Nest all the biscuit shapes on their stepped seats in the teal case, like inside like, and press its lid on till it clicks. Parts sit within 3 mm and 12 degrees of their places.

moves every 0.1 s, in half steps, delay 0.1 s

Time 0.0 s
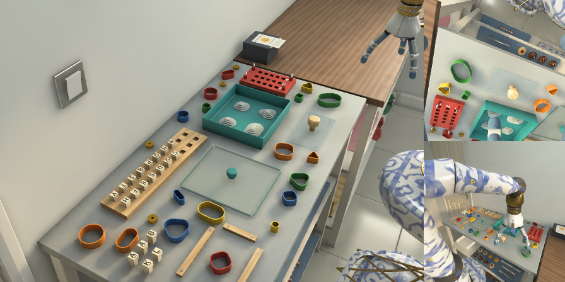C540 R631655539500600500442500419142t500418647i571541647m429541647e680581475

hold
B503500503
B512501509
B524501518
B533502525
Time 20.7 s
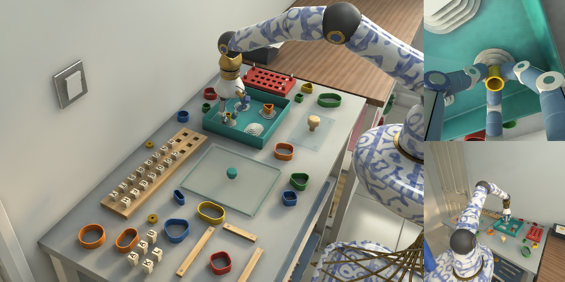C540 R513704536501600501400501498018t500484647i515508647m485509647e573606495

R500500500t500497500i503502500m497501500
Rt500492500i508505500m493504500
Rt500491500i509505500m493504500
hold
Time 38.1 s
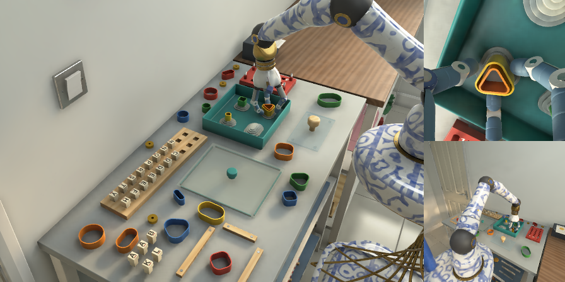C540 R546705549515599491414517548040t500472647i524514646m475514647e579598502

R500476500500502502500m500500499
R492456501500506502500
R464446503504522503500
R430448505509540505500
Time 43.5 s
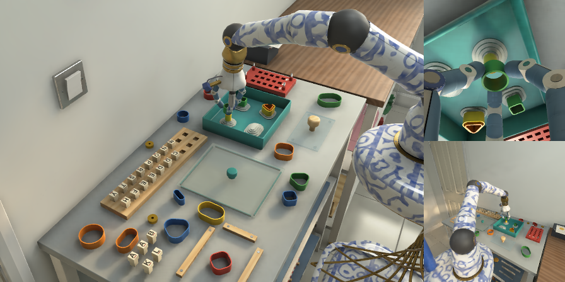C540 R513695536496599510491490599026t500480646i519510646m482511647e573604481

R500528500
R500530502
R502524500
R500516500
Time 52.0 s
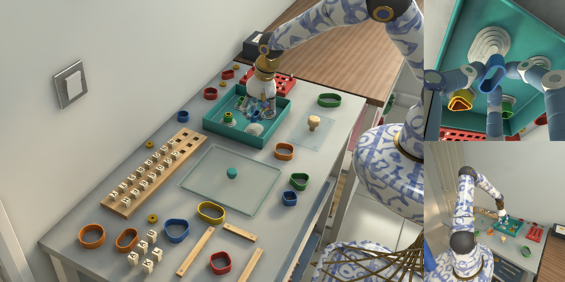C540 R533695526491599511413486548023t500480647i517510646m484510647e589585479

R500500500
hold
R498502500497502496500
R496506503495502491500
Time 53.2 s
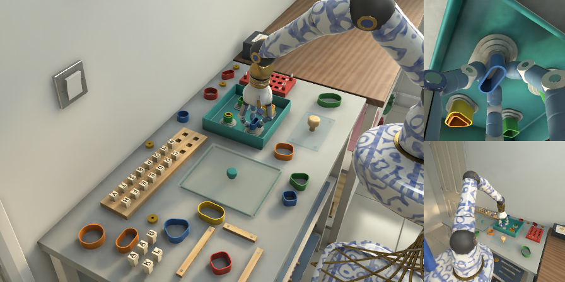C540 R533703527498600508414494550023t500481647i517510646m484510647e583590481

hold
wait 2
Rt500504499i499498500m502497499
Rt500501500i500499500m501499500
Rt500499500i501500500m499500500
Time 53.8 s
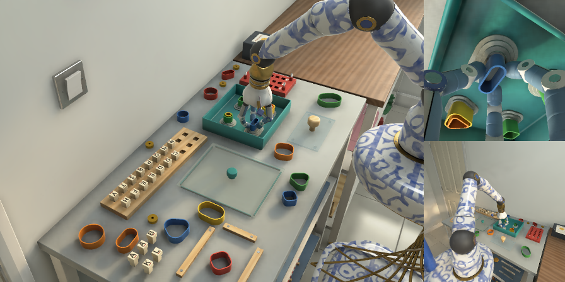C540 R533703527498600508414494550023t500480647i518510646m484510647e583591481

Rt500499500i501501500m499501500
Rt500498500i502501500m498501500
Rt500498500i502501500m497501500
Rt500494500i505503500m494503500
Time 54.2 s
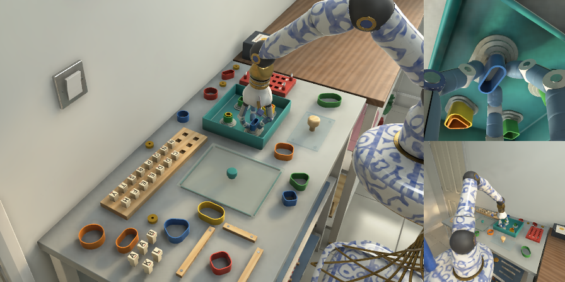C540 R533704527498600508414494550027t500478647i519511646m482511647e583591481

Rt500493499i506503500m493504499
hold
hold
R500496500
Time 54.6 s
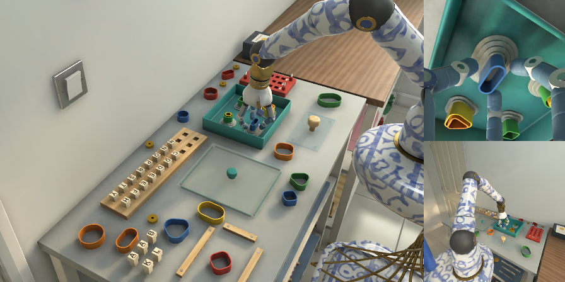C540 R533704527498600508414494550041t500471647i525514646m476514646e583591481

R500476500
R501458496
R510458468500496500500
R516470437500490498500e533472461
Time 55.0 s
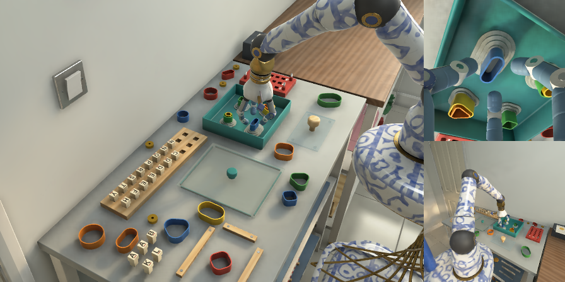C540 R533697524497600508413494549042t500471646i525514647m475515646e587587479

R522484404498482498500e540472452
R527494383498476498500
R532498375496470497500
R532498373496468497500
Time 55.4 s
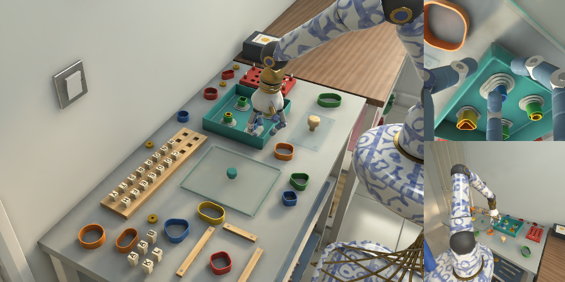C540 R538695504497600506407495536042t500471646i525514647m475515646e594582471

R532500375496466497500
R532500375495466495500
R532500375495468495500
R530504377494470497500
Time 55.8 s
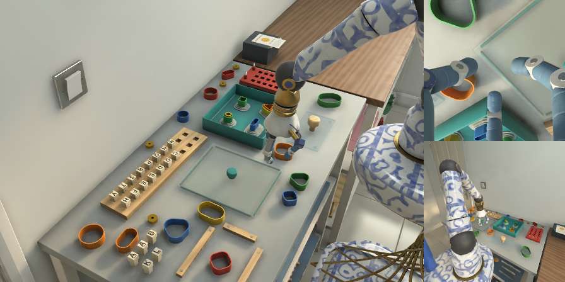C540 R545695476499600503401498511042t500471646i525514647m475515646e604577464

R527516387494474499500
R524526404496480499500e505510463
R514530440498488498500
R507530475498494498500
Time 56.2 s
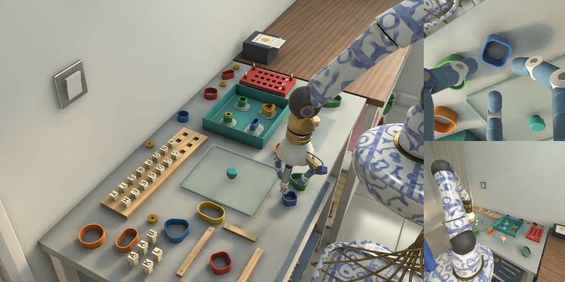C540 R551699454500600501400500493042t500471646i525514647m475515646e608577457

R501518494
R500506500
hold
hold
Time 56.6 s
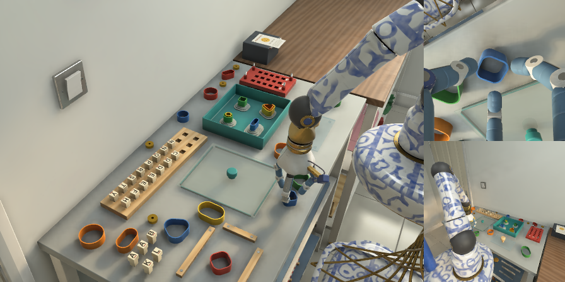C540 R552702452500600500400500492042t500471646i525514647m475515646e606579455

hold
hold
R500506502t500497500i502501500m498501500
R501516504
R501524504t500498500i502501500
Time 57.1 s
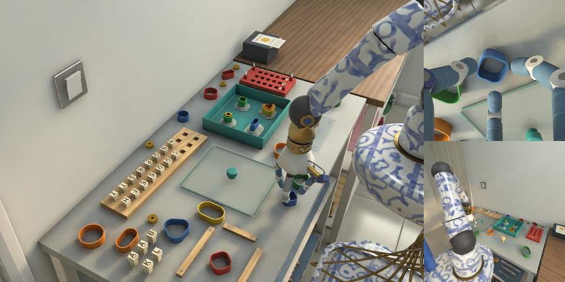C540 R551703452500600500400500492044t500469646i526515647m474515646e605580455

R500526502
R500520500
R500512500
R502506500
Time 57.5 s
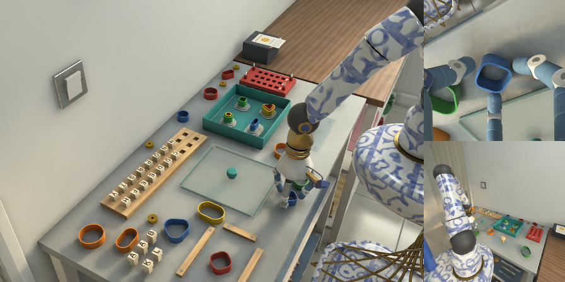C540 R551708453500600500400500492047t500468647i527516647m473516646e602582454

hold
R500500500
hold
Rt500503500i497499500m502499500
Rt500505500i496498500m504498500
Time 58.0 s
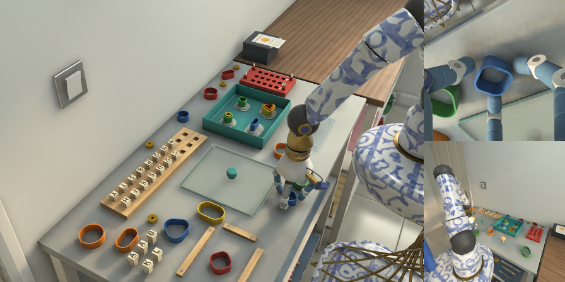C540 R551708453500600500400500492047t500468647i527516647m473516646e602582454

Ri496498500
Rt500505500i496497500m504498500
Rt500505500i496497500m503497500
Rt500499500i499500500m503497500
Rt500502499i497498499m502499499
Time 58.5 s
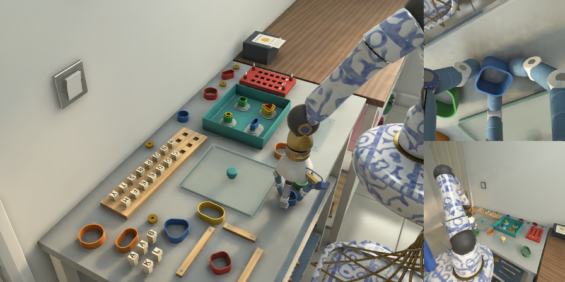C540 R552708453500600500400500492037t500474647i523513647m477514646e602582454

Rt500504498i495497497m504498498
R500496502i495497498
R500474502500504500500
R499450508500512500500i496497499
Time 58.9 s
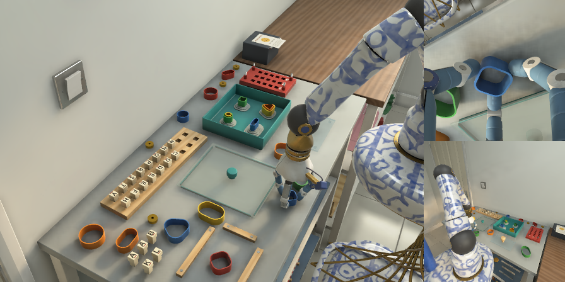C540 R551708453500600500400500492036t500474646i522513646m478513646e602582454

R491434540500528500500
R482432575500544500500
R475452602500556500500
R473478615502564500500
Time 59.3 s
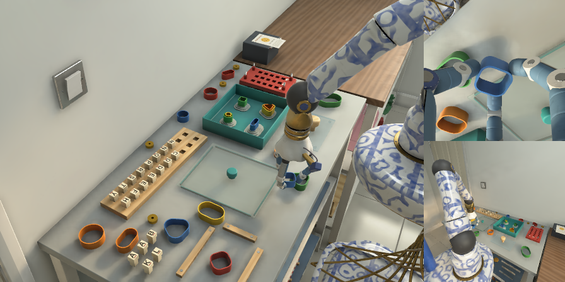C540 R549695461500600499401500512036t500474646i523513647m478513646e608576459

R473494615502568500500e467514512
R472500611500570500500e461520511
R473500604500570500500
R477500602502568500500
